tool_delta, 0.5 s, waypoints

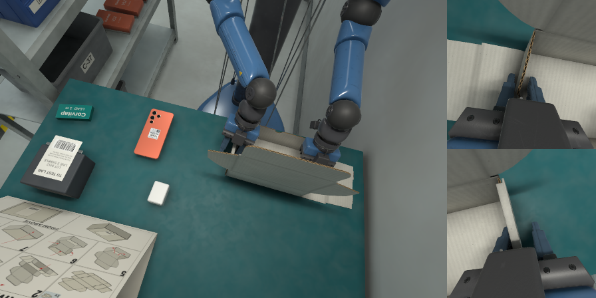R 83 664 266, -25 90 -35, -94 -13 32, 38. L 317 665 198, -12 89 -44, -97 0 26, 26. Base. Camera 687, 9 92 38, 100 -10 0

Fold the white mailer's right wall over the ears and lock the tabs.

R497503510500501500501 L502501497500501500500 B500500500
